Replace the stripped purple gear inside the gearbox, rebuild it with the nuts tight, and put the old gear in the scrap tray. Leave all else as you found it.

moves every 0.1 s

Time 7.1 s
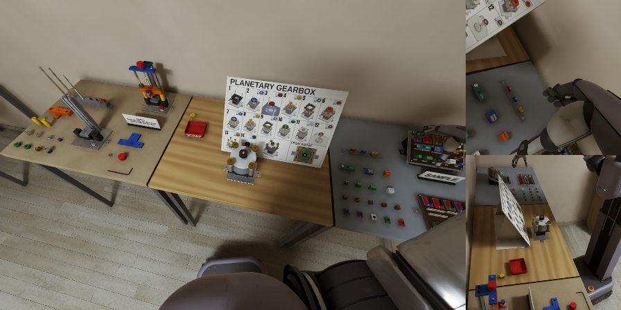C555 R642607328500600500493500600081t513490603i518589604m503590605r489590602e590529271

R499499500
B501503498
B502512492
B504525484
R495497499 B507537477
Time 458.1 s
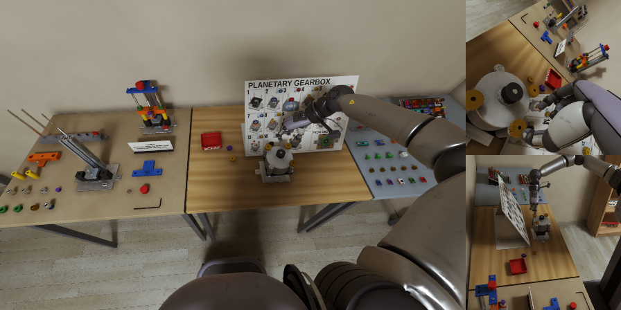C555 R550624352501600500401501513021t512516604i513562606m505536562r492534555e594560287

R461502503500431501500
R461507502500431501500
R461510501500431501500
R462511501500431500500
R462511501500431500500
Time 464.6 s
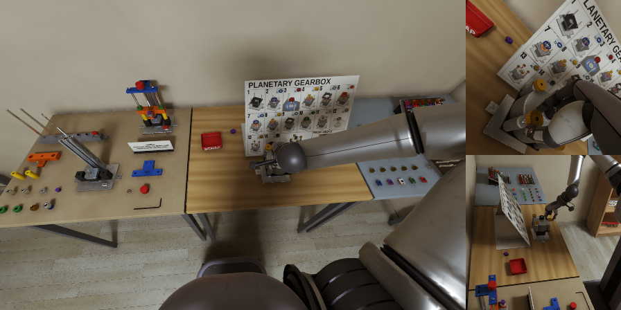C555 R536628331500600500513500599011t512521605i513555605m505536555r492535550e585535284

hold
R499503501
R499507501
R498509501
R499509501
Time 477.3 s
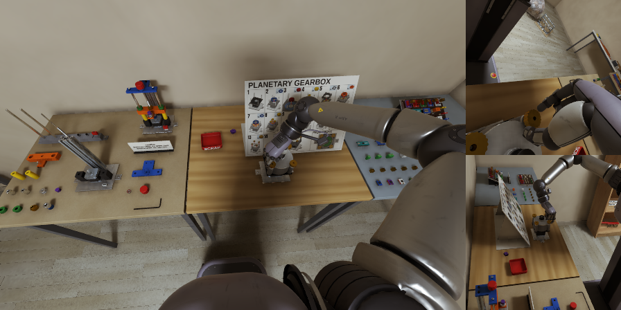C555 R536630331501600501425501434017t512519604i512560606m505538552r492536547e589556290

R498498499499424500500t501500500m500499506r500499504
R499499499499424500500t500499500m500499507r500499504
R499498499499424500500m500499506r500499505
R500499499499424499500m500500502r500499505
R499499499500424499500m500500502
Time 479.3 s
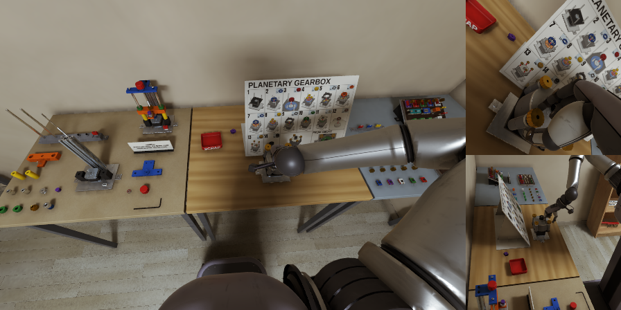C555 R536632331500600500513500599017t513518604i512561606m506536562r492534555e589544285

R499499500
hold
Rt500505500i500492499
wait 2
Rt500504500i500499500
Rt500503499i501495499
Rt501507498i502491497m500501498r500501498
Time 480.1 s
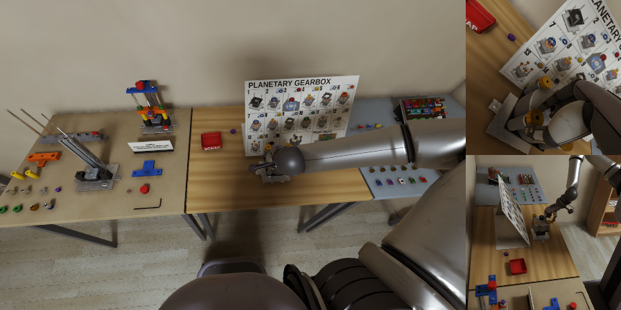C555 R536632331500600500512500599012t513522605i512557606m506536562r492534555e590543285

Rt501509498i502488497m500500497r500500497
hold
R499499500500513500500m500500497r500500498e496503507
R499499500500537501500m500500497r500500498
R499500500500559500500r500500498
R499500500500572500500m500500497r500500498
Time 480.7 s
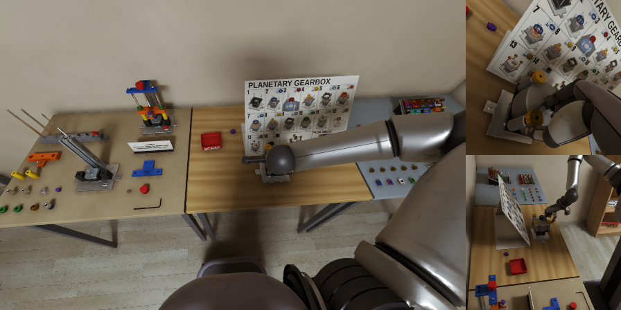C555 R536632332499600499535501594011t513522605i513555605m506536557r492534551e584544291

R499500499500576499500
R499499499501577499500m500500497r500500498
R499499499500578499500
R498500499500578500500e477521518
R498500499500578500500t503510497i501492497m500501499r500501499
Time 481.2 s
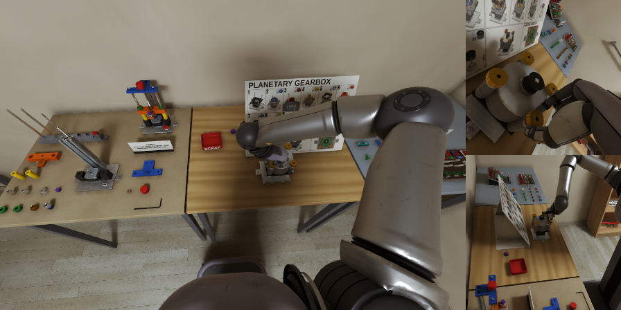C555 R536632331500600500600500500011t511522605i513554605m506536554r492534549e569549302

R499500499500578500500
R499500499500577500500
R499499499500577500500
R499499499500578500500t504509498i501490498r500501499
R499499499500578500500
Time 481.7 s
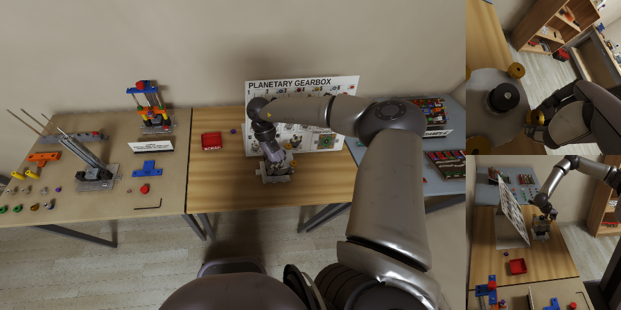C555 R536633331500600501554501416011t512522604i513555605m506537553r492535548e569557304

R499499500499578500500
R499499500499578500500
R500499500500578500500
R500499499500578500500
R500500499500578501500
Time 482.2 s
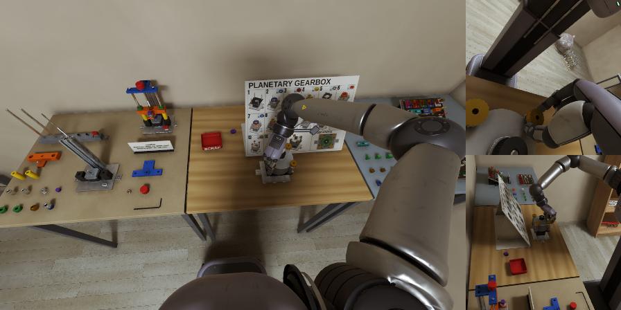C555 R536633331501600500438501422011t514523604i513555605m506537553r492536547e584559295

R500500499500578501500
R500499499500576501500
R499499499501573501500e533493455
R498499499501563501500t501508498
R498499499501542502500
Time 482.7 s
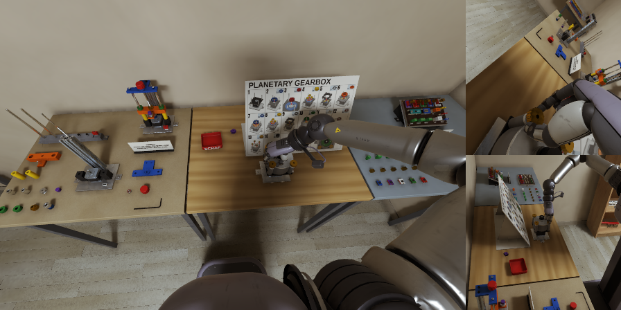C555 R536632332501600499401502517011t514524604i512556606m506537553r492536547e599556278

R498499499501521502500
R498499499
hold
hold
R499499499500494500500t500508498i501490497
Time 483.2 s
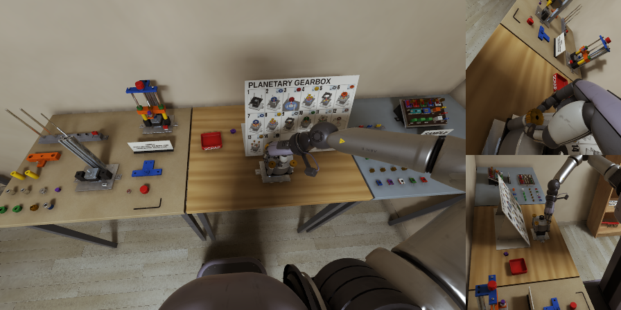C555 R536632331499600500406499535011t514523604i512555606m506537553r492536547e600554275

R499499499500485499500t500504499i500496499
R499497499500465499500t500499500i500501500
R499495499500446499500t500498500i500502500
R499493499500432500500t500497500i500502500
R498493499500426501500t500496500i500502500
